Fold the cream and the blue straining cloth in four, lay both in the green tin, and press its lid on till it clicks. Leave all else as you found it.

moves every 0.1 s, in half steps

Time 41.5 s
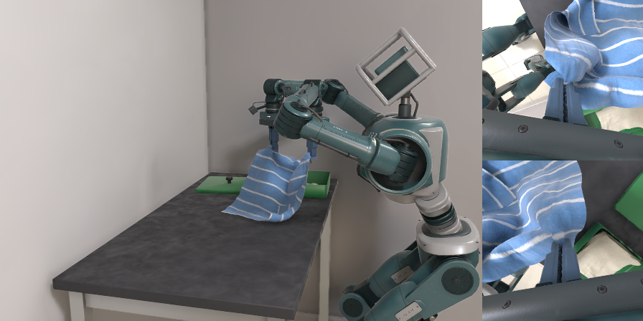C511 R531574684500600500442500581002e588528731 L559574645500600501442500581002e536537577

R553444487500538500500 L488444449500538500500e519464447
R553444489500538500500 L486444449500538500500e526456444
R553444489501540498500 L486444449500540500500e531456443
R551444486501540498500 L488444449500540500500e529464449
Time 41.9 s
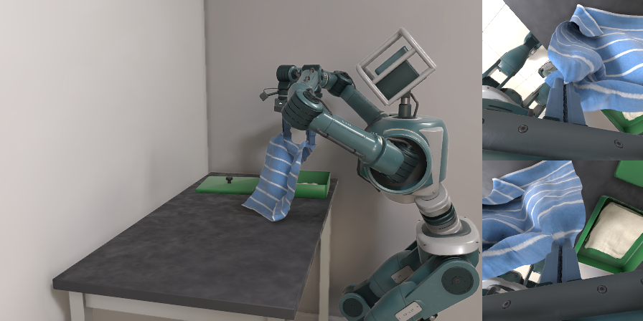C511 R542563681500600500467500594002e596521731 L557562635500600501467500594002e541529565

R553444489498540499500 L488444449499540502500e527472452
R553444489498538499500 L488444449499540502500e531472454
R551446488500538500500 L488444451498538499500e532472456
R549448488501536498500 L487448453498536499500e529478461
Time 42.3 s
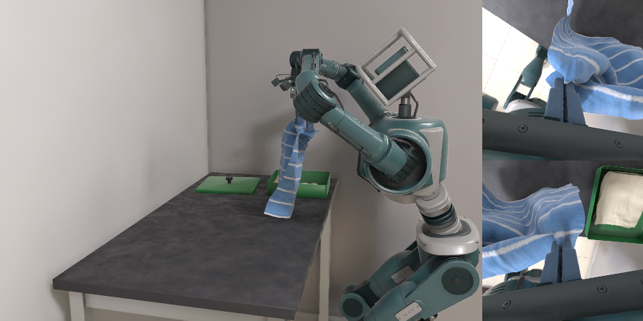C511 R553551679499600500494500600002e604514731 L555550624500600500494500600002e547523555

R544454490501532498500 L489454458500532500500e527480465
R532466494500524500500 L492466469500524500500e524484474
R521478495500516500500 L497478480500516500500e517488483
L497490490e509496493
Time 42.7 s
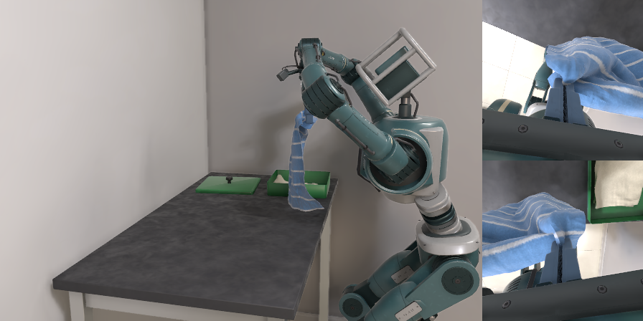C511 R559544677499600500510500600002e609510730 L553544618500600500510500600002e552520550

L499496497500504500500
hold
hold
L500502500
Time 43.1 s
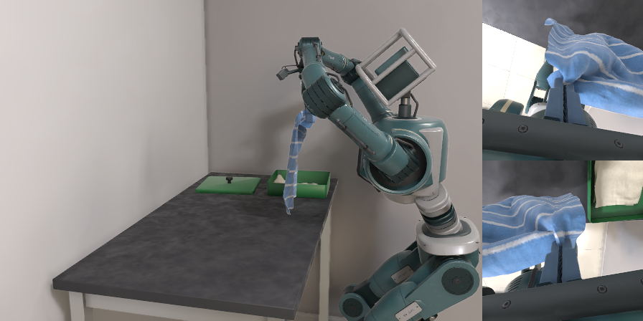C511 R559545677500600500510500600002e609510729 L553544618500600500510500599002e553520550

R500500500
hold
hold
hold
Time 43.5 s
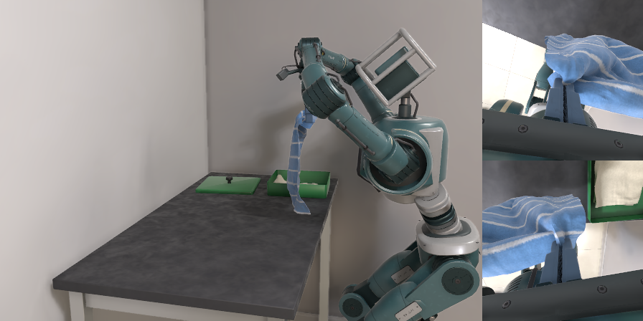C511 R559545677500600500510500600002e609510729 L553544618500600500510500599002e553520549

hold
hold
hold
hold
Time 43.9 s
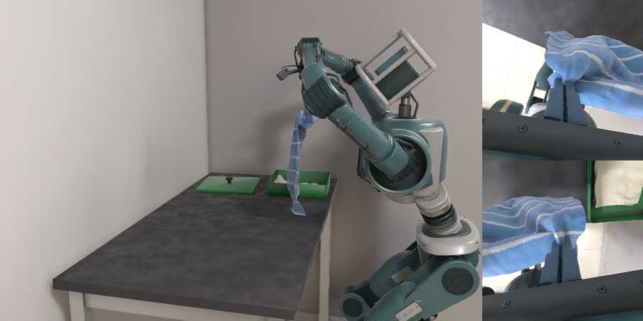C511 R559545677500600500510500600002e609510729 L553544618500600500510500599002e553520549

hold
hold
hold
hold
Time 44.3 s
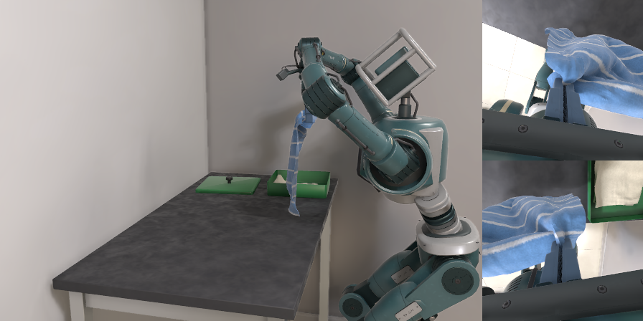C511 R559545677500600500510500600002e609510729 L553544618500600500510500599002e553520549

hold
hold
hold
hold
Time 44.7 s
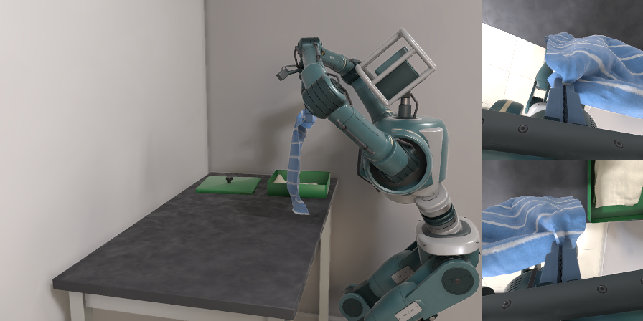C511 R559545677500600500510500600002e609510729 L553544618500600500510500599002e553520549

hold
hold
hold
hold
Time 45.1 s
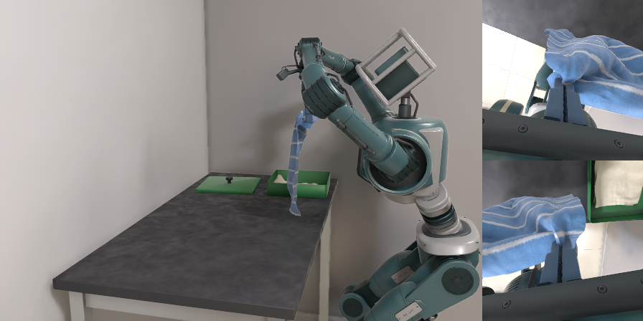C511 R559545677500600500510500600002e609510729 L553544618500600500510500599002e553520549

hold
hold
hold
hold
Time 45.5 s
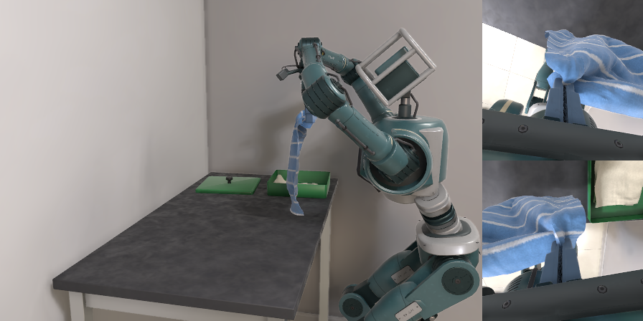C511 R559545677500600500510500600002e609510729 L553544618500600500510500599002e553520549

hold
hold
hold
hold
R489496502 L487496502
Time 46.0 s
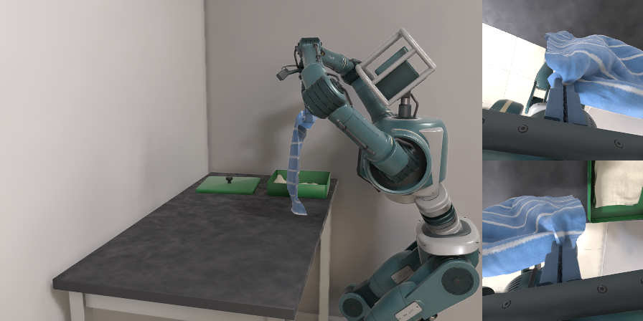C511 R559545677500600500510500600002e609510729 L553544618500600500510500599002e553520549

R473496503 L471496503e503492503
R449504505 L449504505e505492504
R432516506500502500500 L434516506e503494503
R421538508 L423538507e494504504
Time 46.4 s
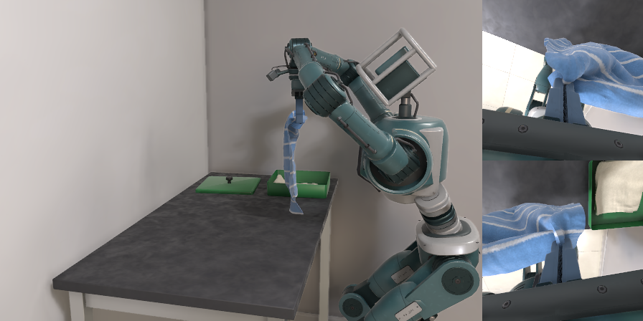C511 R550545678500600500510500599002e604511726 L544545619501600500510500599002e553519550

R418558509 L419558507e482518504
R420574510 L419574507e473532505
R419582507 L418582509499500502500
R421584508 L421584508
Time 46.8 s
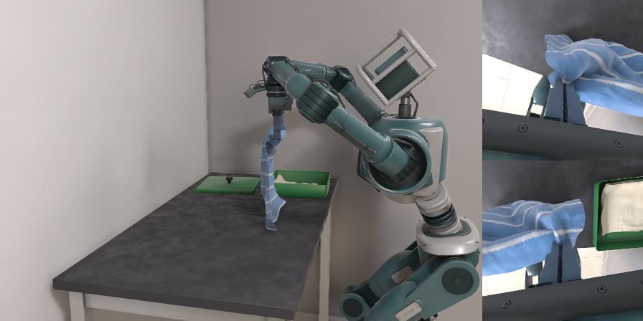C511 R533560680500600500511500599002e593517724 L527559621501600500510500599002e548524552

R421582508 L421584508
R421582508 L423584509e473536516
R419582507 L421584508
R421582508 L421582508
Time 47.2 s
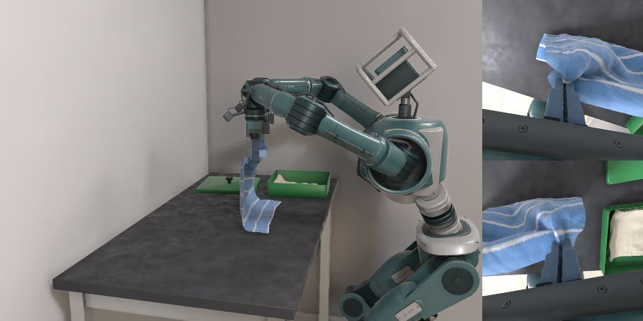C511 R517577682500600500511500599002e581527719 L511576623501600500510500599002e542533555

R421582508 L421582508
R421584508 L423582509
R429580509 L430578507
R454566505499500502500 L456568506
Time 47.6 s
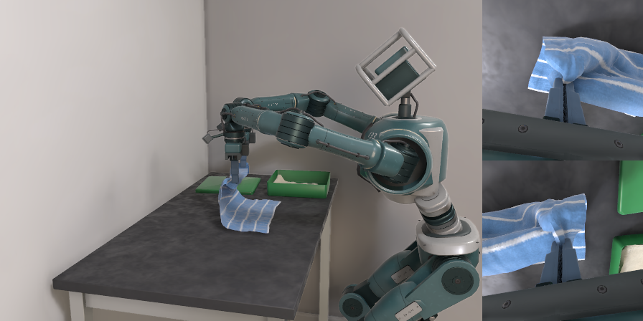C511 R501594683500600500510500599002e570539710 L495594624501600500510500599002e536543562

R487548500e492518497 L489550500
R533524497e518486534 L535526497
R566508494e535466557 L566508494
R577498493e541462557 L575498492
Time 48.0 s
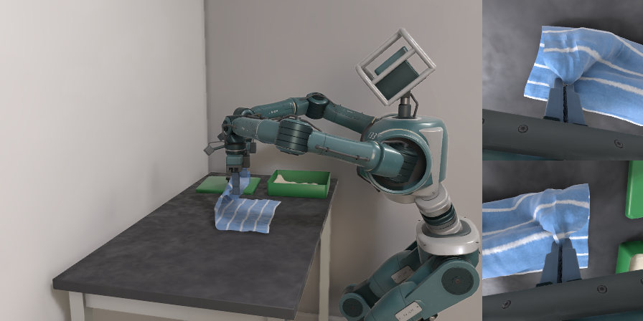C511 R505601683500600500510500599002e572539715 L499601624500600500510500599002e536545558

R564496493 L561494494
R537498496 L536498496
L513498498
hold
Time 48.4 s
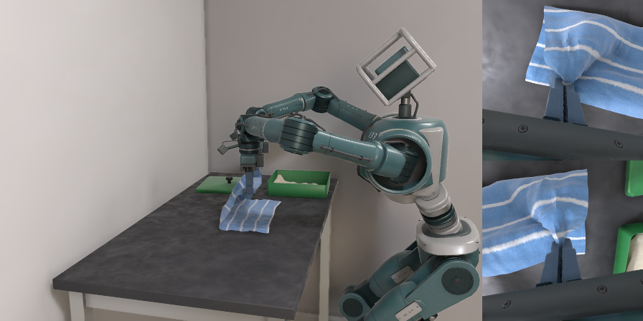C511 R514601682499600500510500599002e577535721 L508600623500600500510500599002e537544554

hold
hold
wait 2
R506510496 L503510497500502500500
R513522492500504500500 L508524494500504500500
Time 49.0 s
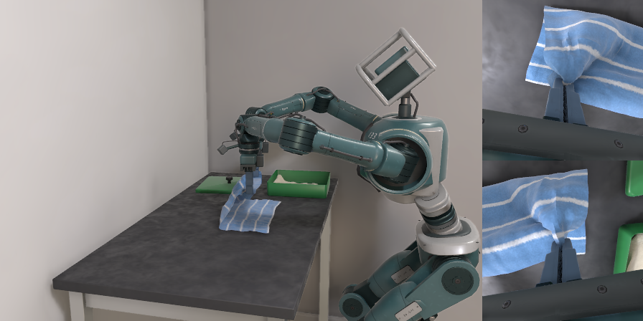C511 R514601682500600500510500599002e577535721 L508601623500600500511500599002e537544553

R528544487500506500500 L515544488500506500500
R538562482500508500500 L521562484500508500500e501520479
R545574480498510499500 L528574482500510500500
R547574481498508499500 L531574483500508500500
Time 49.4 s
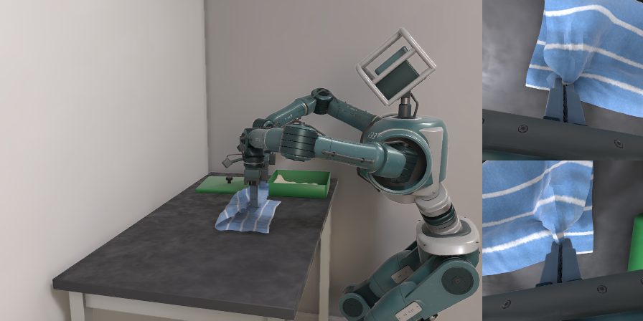C511 R521613678500600500516500599002e577537723 L512612620500600500516500599002e537549550

R541568485500506500500 L530568487500506500500
R533560490500502500540 L527560490500502500540
R522546497500502500540 L519546490500500500540
R513534505500500500540 L512534491500500500540
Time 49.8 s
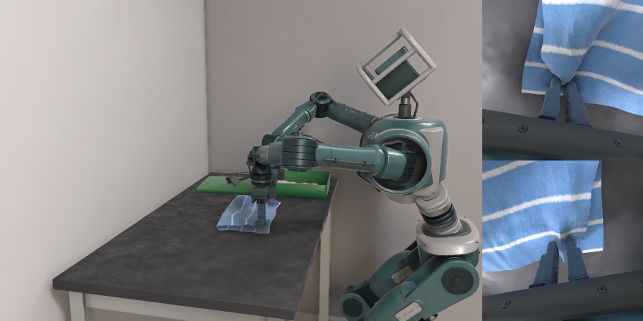C511 R528625676500600500519500598017e577541725 L517625618500600500518500598013e537554547

R507518509 L504518489500500500535e503504492
R505510515 L499510485e505496491
R504506518 L496506482
R503506520 L496506482
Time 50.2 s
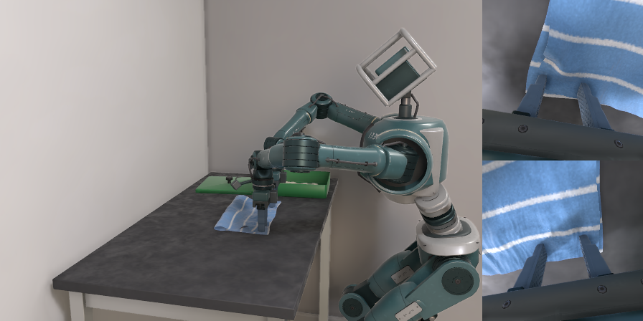C511 R529627678499600500518500598048e578541727 L517627615500600500518500598047e538554545

R502506520 L498506482
R503506516 L497506484
R502502511 L498502489
R501492509 L496492492
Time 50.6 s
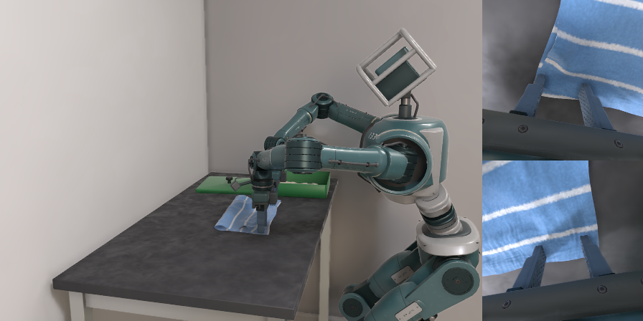C511 R530627681499600500518500598048e579542729 L517627613500600500518500598048e539555542

R502472501e508480501 L495472496
R506450489500498500500e510468495 L491450501501498498500
R518438466500494500500 L478438509499496496500
R529438442501490498518 L460436518499492491518
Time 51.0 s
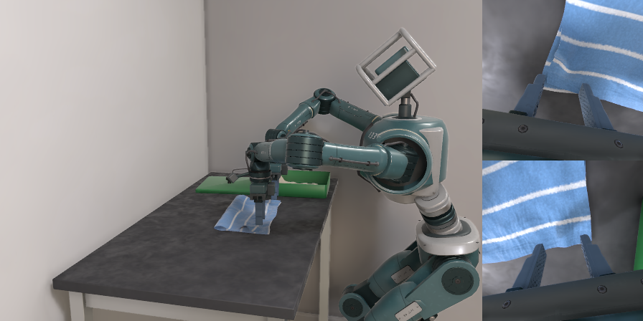C511 R532619679499600500517500599048e581536728 L515618613501600500517500599048e540551543

R537442413501486498500 L445442525498486489500
R540450393500484500500 L439450529498484487500
R534454380500482500500 L446452534499482485500
R520454378500482500500 L459452537500482483500
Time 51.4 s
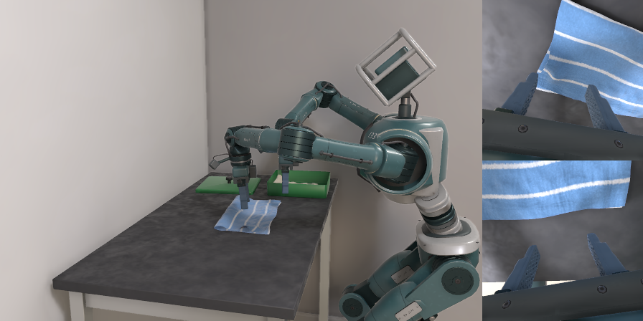C511 R539607658500600500506500600066e579529717 L503607618511599500506500600066e536549554

R500456381500482500500 L479454535499482485500e491482556
R486458385498484499500 L494458534499482485500
R479464403498486499500 L505464529500484487500
R478474429498488499500 L509474522501490492500
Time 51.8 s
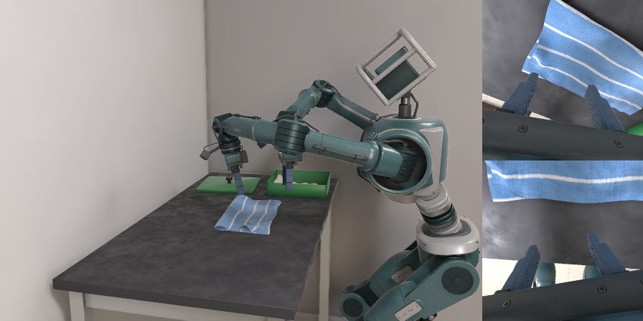C511 R537599635500600500494500600066e573528699 L501598625522597502493500600066e534546564

R484486461 L507484511499494496500
R494496487500498500500
hold
hold
B500500499
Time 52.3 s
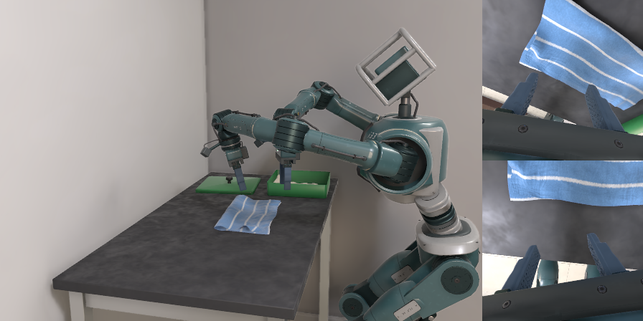C511 R535597630500600500491500600066e572529694 L502596627524597502491500600066e534546566

R500500500 B503504490
B507511473
B512518454
B515522441
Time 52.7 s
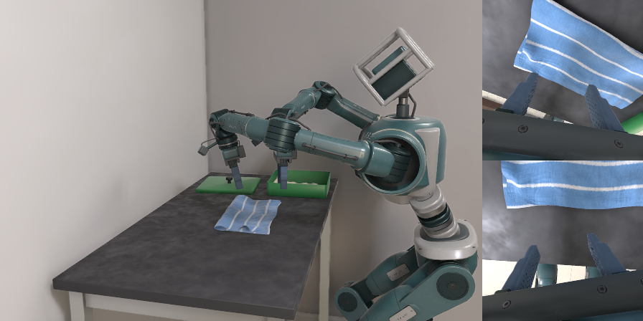C511 R532597634500600500498500600066e573529695 L499596633524597500498500600066e526546570

B517524436
B516523438
B514520447
B510514462
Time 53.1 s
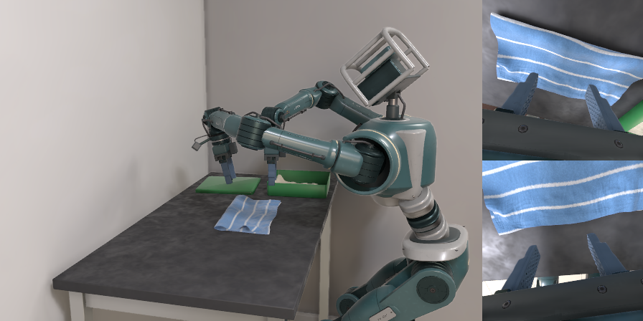C511 R526597645500600500515500599066e577529698 L492596650524597496515500599066e509546583

B504507481
hold
hold
hold
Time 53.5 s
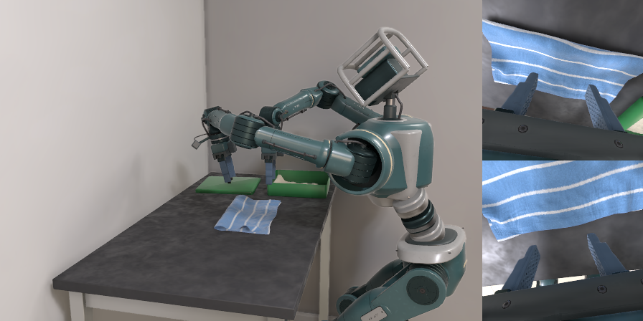C511 R525597647500600500519500598066e578529699 L492596653524597495519500598066e506546586

hold
hold
R498512499 L502512501
R496530501 L502530501
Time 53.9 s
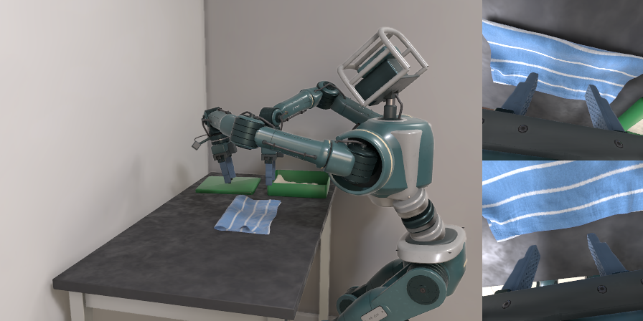C511 R525599647500600500519500598066e577529699 L492597653524597495519500598066e506546586

R493558502500502500500 L504558501500502500500
R489578502500504500500 L506578500500504500500
R489592502 L508592501e492536499
R489592502500502500500 L506592500500502500500e494536500
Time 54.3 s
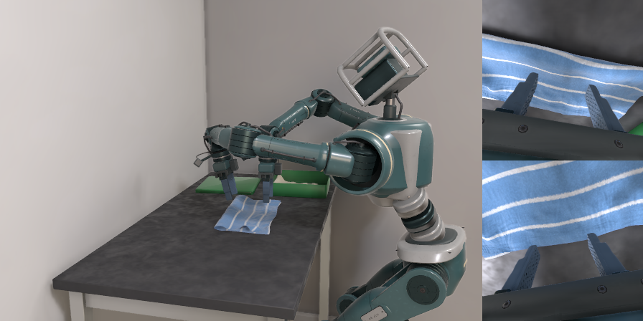C511 R523615647500600500520500598066e573536698 L493614653524597495520500598066e504553585

R491580501500502500500 L506582502500502500500e497530503
R494564500 L504566501e497530501
R498544499 L502544501e498522499
R499528502 L500526500e499516497
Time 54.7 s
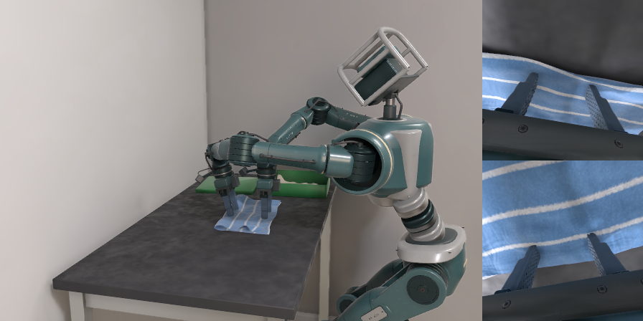C511 R522627648500600500521500598066e570543697 L494626654524597495521500598066e503559586

R500514500 L500512500e500504500
hold
hold
R500510500498500499490 L500510500500502500490
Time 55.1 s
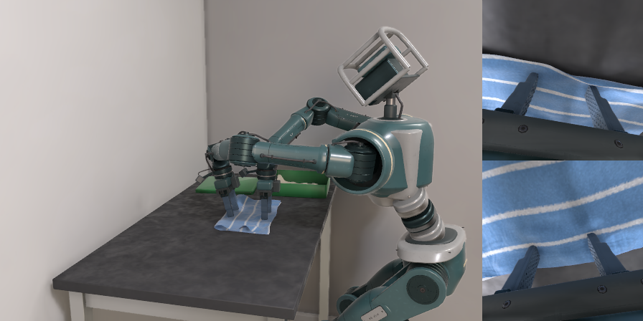C511 R522627648500600501521499598066e570544697 L494626654524597495521500598065e503559586

R500512500498500499490 L500512500500500500490
R500512500498500499490 L500512500498500499490
R501512498500500500490 L499512497498500499490
R501512498500500500490 L499512497500500500490
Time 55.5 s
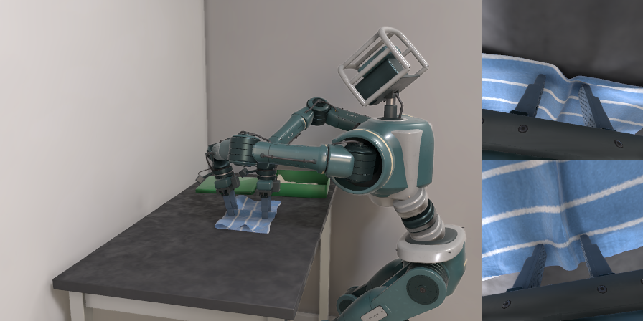C511 R521627647500600501522499598046e570544697 L494626654523597495521500598043e503559586

R500512500498500499490 L499512497500500500490
R502512501498500499490 L501512498498500499490
R502512501498500499490 L501512498499500497490
R500512500500500500490 L501512498499500497490
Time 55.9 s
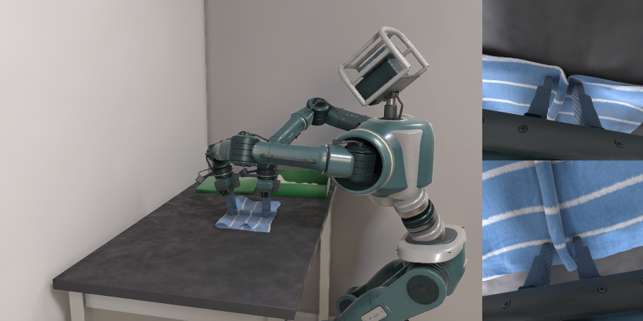C511 R522627648500600500522500598027e570544697 L494626654523597495521500598024e503559586

R500512500500500500490 L499512497498500499490
R500512500498500499490 L500512500498500499490
R500512500498500499490 L499512497500500500491
R500512500500500500491 L499512497500500500493
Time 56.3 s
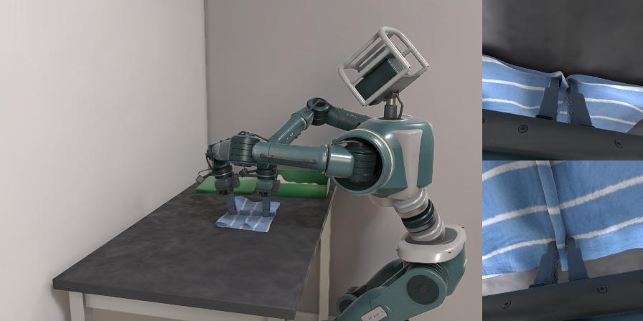C511 R521627648500600500522500598012e570544697 L494626654523597496521499598009e503559586

R501510498500500500494 L499510497498500499494
R501496498498500499494 L499496497
R503482499498500499495 L499482497
R503480499 L498480499
